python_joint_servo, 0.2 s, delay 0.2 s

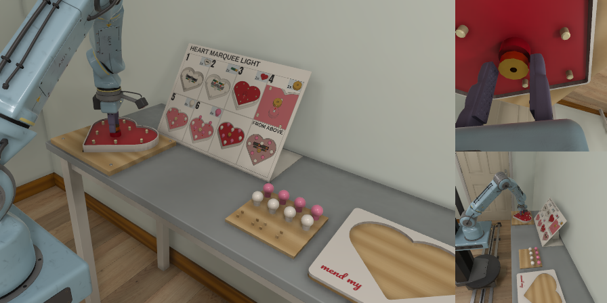R joints -4 41 35 105 -47 52 -87, 504 235 860, 0 -1 -100, -76 -65 0, 36. Torso joints 468. Base. Camera -73 -570 1303, 73 50 -47, 60 -80 6
arm.servo_j([-0.062, 0.723, 0.614, 1.838, -0.822, 0.900, -1.517])
arm.gripper.move(0.036)
torso.move(0.468)
base.move(0.000, 0.000, 0.000)

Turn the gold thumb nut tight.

arm.servo_j([0.049, 0.789, 0.764, 1.807, -0.976, 0.990, -2.277])
